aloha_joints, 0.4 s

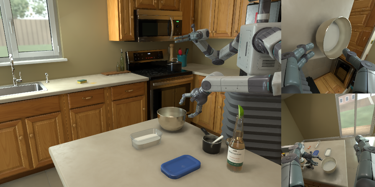R joints 33 52 -22 132 -97 37 -87, 421 -37 517, 50 86 -8, 85 -50 -17, 126, tips 0 -75 146, 12 74 147, -12 74 147. L joints -36 68 14 126 -115 43 -5, 397 288 148, 54 -34 -77, 65 -41 64, 70, tips 0 45 146, 12 -42 147, -12 -42 147. Torso joints 450. Camera 394 1434 553, 21 -94 -27, -98 -22 -2
[-0.622, 1.182, 0.238, 2.201, -2.015, 0.744, -0.090, 0.55, 0.000, 0.045, 0.146, 0.012, -0.042, 0.147, -0.012, -0.042, 0.147, 0.568, 0.908, -0.383, 2.297, -1.693, 0.645, -1.522, 1.00, 0.000, -0.075, 0.146, 0.012, 0.074, 0.147, -0.012, 0.074, 0.147, 0.450]

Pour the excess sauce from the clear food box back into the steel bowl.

[-0.618, 1.183, 0.239, 2.200, -2.012, 0.747, -0.091, 0.58, 0.000, 0.047, 0.146, 0.012, -0.046, 0.147, -0.012, -0.046, 0.147, 0.569, 0.908, -0.383, 2.298, -1.694, 0.646, -1.520, 1.00, 0.000, -0.075, 0.146, 0.012, 0.074, 0.147, -0.012, 0.074, 0.147, 0.450]
